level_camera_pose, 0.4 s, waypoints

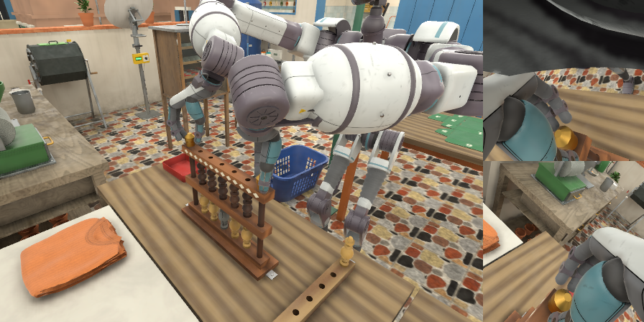R -153 339 760, 1 100 -1, -85 1 52, 41, tips 22 27 153, 34 88 154, 9 88 155. L 50 338 533, -1 100 1, -6 1 -100, 40, tips 21 -28 153, 34 -88 154, 9 -88 154. Base. Camera 623, 0 49 87, 100 0 0
R462585440501600499415501552041t500500500i500500500m500500500 L513584383499600501494501400040t500500500i500500500m500500500 B500500500

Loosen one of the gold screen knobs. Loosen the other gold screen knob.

R462585440500600500430500571027t500502500i500493500m500491500 L512584384500600500469500405018t500489500i500512500m500509500
